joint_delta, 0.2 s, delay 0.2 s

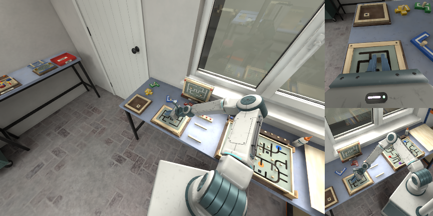R joints 27 80 50 104 -22 -4 113, 581 259 39, 27 72 -64, 94 -33 2, 13. Torso joints 570. Base. Camera -2 167 826, 62 14 -78, 22 -98 0

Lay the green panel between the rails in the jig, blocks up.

R526542523484485523486487 B500500500
